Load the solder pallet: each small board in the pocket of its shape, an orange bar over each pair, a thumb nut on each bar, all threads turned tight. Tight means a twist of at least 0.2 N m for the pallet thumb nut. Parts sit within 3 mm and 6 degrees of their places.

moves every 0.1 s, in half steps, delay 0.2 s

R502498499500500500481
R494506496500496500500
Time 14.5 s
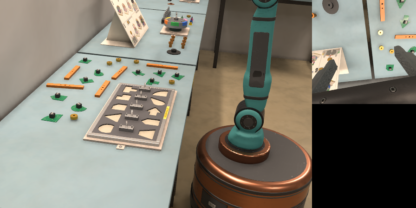C526 R496584703500600500492500400110

R482518492500492500462
R457538485500482500500
R431560478500470500481
R412580473500458500500
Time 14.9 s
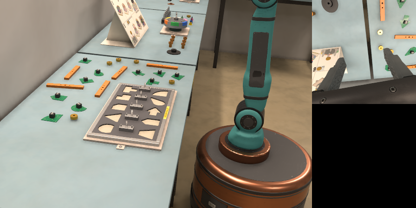C526 R492587701500600500498500400062

R402590470500450500481
R399592469500444500500
R397592470501442502500
R397594468499442503500
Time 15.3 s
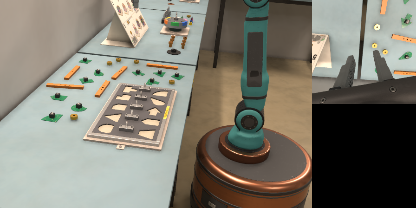C526 R475602697501600500527500404034

R397594468498442501500
R397594468498442501500
R395594469500442500500
R395594469501442502500
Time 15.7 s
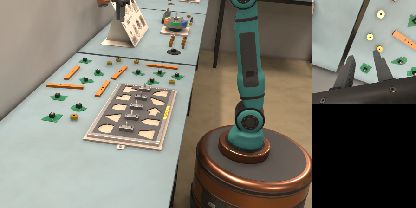C526 R460616692500600500554500416034

R397594468501442502500
R397594468498442501500
R397594468498442501500
R402592470500444500500
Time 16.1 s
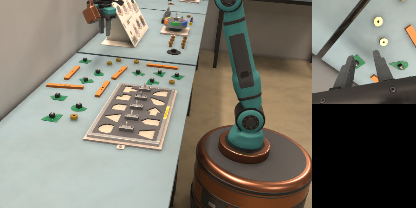C526 R443632687500600500579500438034

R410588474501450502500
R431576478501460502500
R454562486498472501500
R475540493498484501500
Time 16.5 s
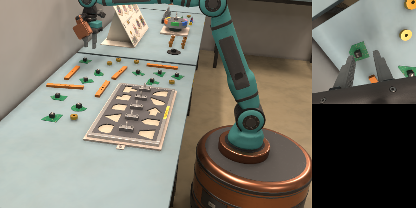C526 R427648682500600500593500464034

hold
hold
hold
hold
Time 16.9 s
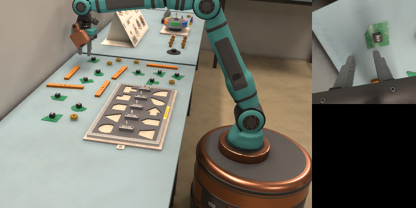C526 R424653681500600500596500471034

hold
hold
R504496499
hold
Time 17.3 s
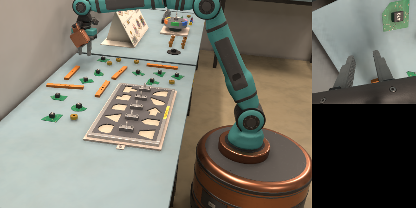C526 R424653681500600500596500471034

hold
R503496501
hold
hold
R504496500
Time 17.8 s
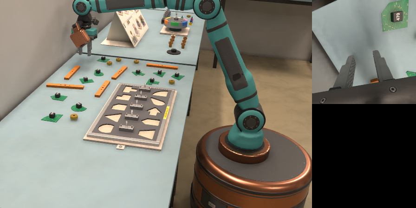C526 R424653681500600500596500471034

R515494505
R532492509502502499500
R559488519503504501500
R581486525
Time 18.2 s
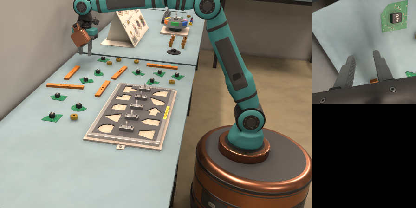C526 R426652682500600500596500470034

R592486530501504502500
R589494529500504500500
R567506523499504498500
R545512516499504498500
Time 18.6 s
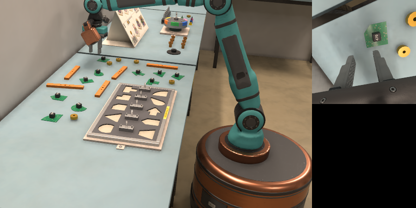C526 R439651686499600501595501468034

R525510507
R512506502500502500500
hold
hold
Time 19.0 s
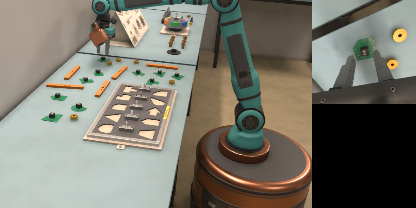C526 R445653688500600500594500467034

hold
R503506501
R503516501
R503522501
R502524499
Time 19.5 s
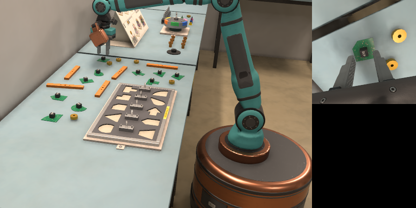C526 R445654689500600500594500466034

R502518499
R502516499
R502510499
R502506499
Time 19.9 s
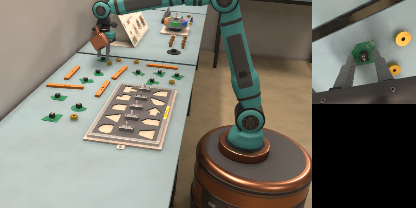C526 R445658689500600500594500466034

hold
hold
R502498499500500500466
hold
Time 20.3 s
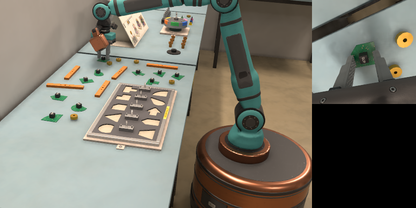C526 R445659689500600500594500466034

hold
hold
R502488499
R501472497
R505452481
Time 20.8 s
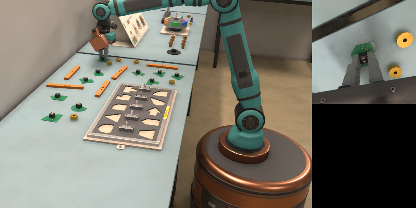C526 R445659689500600500594500466015

R513438452
R520440416500498500500
R524456389
R528476372500496500500
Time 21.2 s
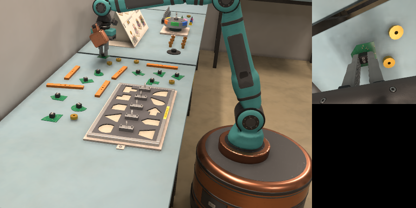C526 R446651682500600500594500466015

R530490365500496500500
R532492364500494500500
R532494364498494501500
R530494365498494501500
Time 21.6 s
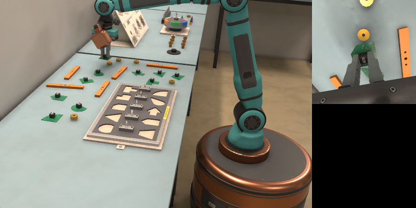C526 R452648658500600501595500469015

R530494365498494501500
R532494364
R532494364499494498500
R530494365497494499500
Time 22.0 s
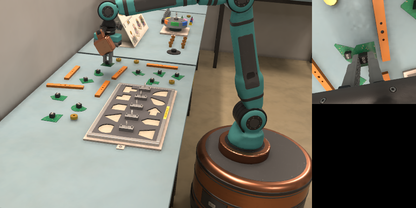C526 R457647636500600501596501472015

R530494365497494499500
R530494365498494501500
R530494365
R530494365500494500500
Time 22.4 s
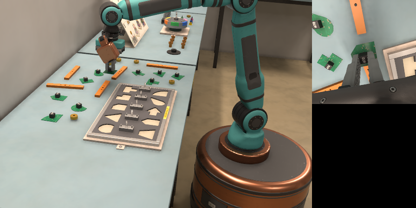C526 R462647613500600501597500476015

R531494367498494501500
R531496367498494501500
R531494367498494501500
R530494365
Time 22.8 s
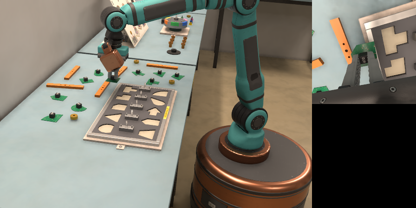C526 R466646593500600501598501478015

R530494365499494498500
R529496370
R529500378497496499500
R525508402498496501500
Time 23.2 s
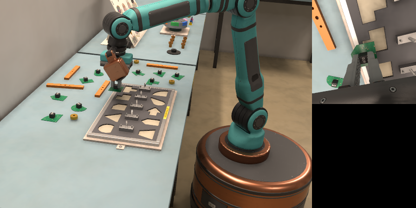C526 R471646568500600501598500481015

R518514432
R510516461
hold
hold
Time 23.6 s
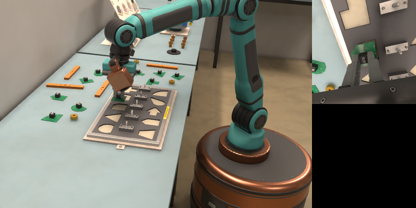C526 R474649557500600501599500483015

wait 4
R501498504
hold
hold
hold
R503504503
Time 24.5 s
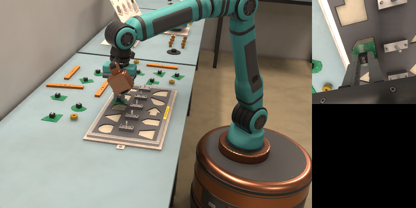C526 R474649557500600500599500483015

R503512503
R503520503
R503522501
R503522501
R503518501
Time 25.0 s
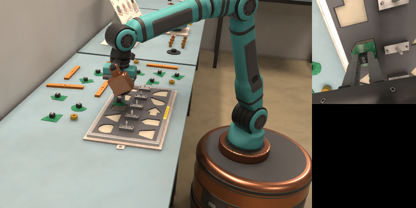C526 R474652557500600500599500483015

R501512502
R501508502
hold
R503502501500500500519
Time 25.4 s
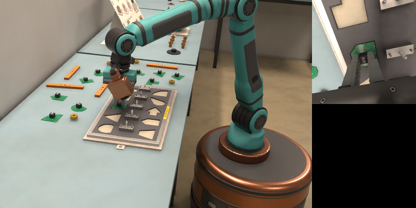C526 R474655557500600500599500483015

hold
hold
hold
R501494502
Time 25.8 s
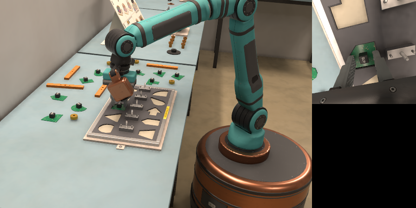C526 R474656557500600500599500483034

R501482502
R497466503
R474454504500506500500
R442452506500512500500
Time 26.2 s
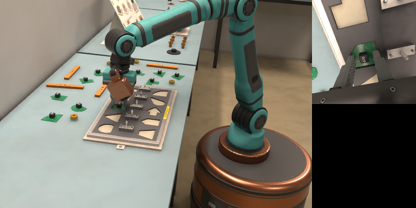C526 R474653557500600500599500483034

R411464508500524500500
R390478510500534500500
R379490510500542500500
R378496513500546500500
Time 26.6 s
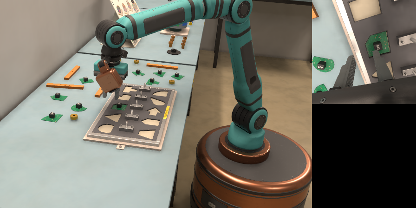C526 R459647558500600500595500469034

R388508511501546502500
R405518510501544502500
R436526506499538503500
R463528504499530503500
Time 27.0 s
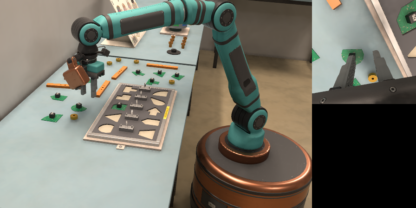C526 R443649559501600501585500448034

R486520503
R496508501501508502500
hold
hold
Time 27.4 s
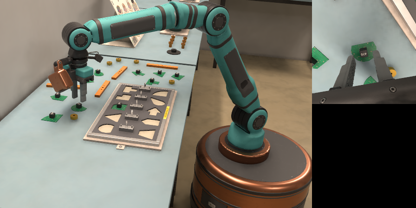C526 R438653559500600500578500437034

hold
R503506501
R503514501500502500500
R503522501
R501522502
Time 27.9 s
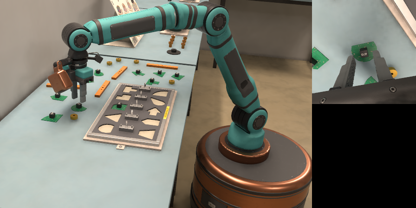C526 R438654559500600501578501437034

R501518502
R501514502
R503508501
R503504501498500501466
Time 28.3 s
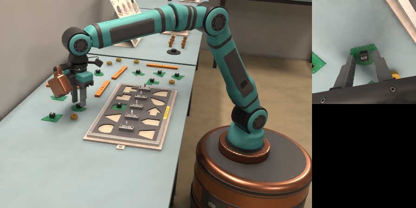C526 R437658559500600501577501436034

hold
hold
R501498502500500500500
R503496501
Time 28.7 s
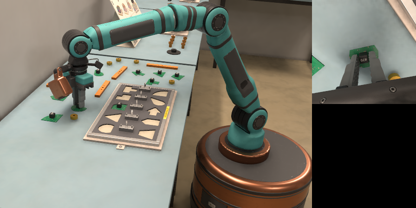C526 R437659559500600500577500436015

R503482501
R509468494500502500500
R524450473500516500500
R541444447500530500500
R557450421500548500500
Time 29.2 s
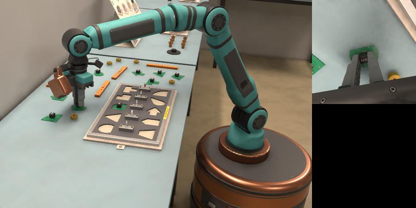C526 R438655558500600500576500435015

R568464406500560500500
R574476399500570500500
R577480396500572500500
R579482395498572501500
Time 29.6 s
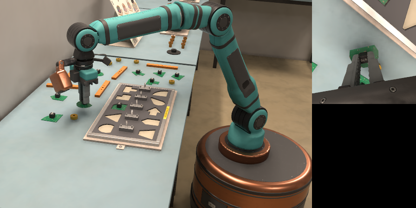C526 R447649546500600501556500417015

R577482396498572501500
R571488404498572501500
R563494414500570500500
R548506438500558500500
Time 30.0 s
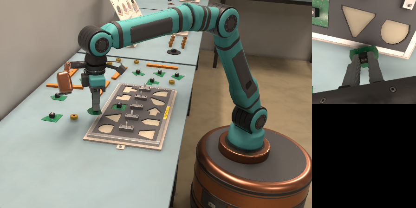C526 R460647528500600500518500402015

R533512459500542500500
R518510480500524500500
hold
hold
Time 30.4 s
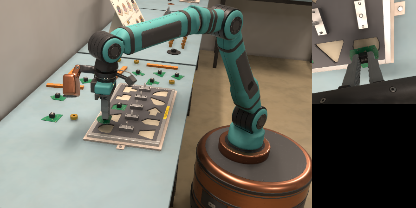C526 R467648518500600500486500401015

hold
hold
R503506501
R503516501498502501500
R503524501
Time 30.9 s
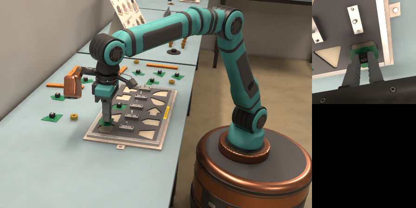C526 R468649517500600501483500401015

R503524501
R503520501500500500500
R503518503
R503512501
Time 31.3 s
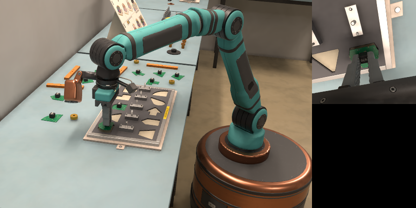C526 R468653517500600500482500402015

R501508502
hold
R501500502500500500519
hold
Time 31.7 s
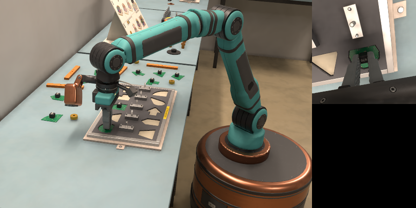C526 R468655517500600500483500402015

hold
hold
R503494501
R503480501
R497464503
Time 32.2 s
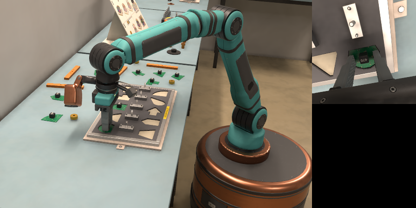C526 R468655517500600500483500402034

R470454516
R437456532
R406472544500502500500
R387486552
